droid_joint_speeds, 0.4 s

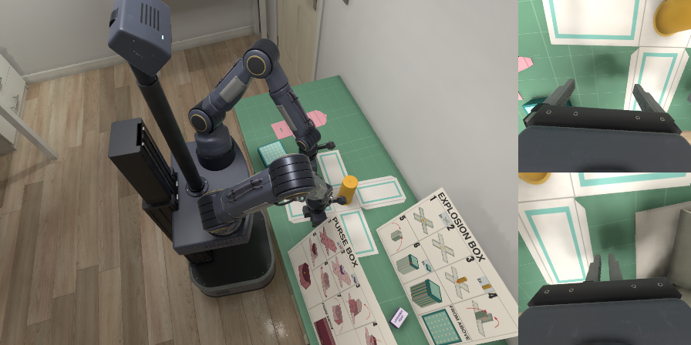R joints -5 38 -4 120 -45 30 42, 388 -197 43, 0 -5 -100, 1 -100 5, 14. L joints -34 49 -7 106 -29 35 50, 418 13 70, 8 2 -100, -6 -100 -3, 110. Torso joints 536. Base. Camera 172 -635 1154, 4 53 -85, 98 -17 -6

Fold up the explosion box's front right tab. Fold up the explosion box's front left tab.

[0.04, 0.12, -0.01, -0.11, 0.00, -0.02, -0.03, 0.88, 0.08, 0.17, -0.04, 0.02, 0.06, -0.06, 0.05, 0.01, 0.000, 0.000, 0.000, 0.000]
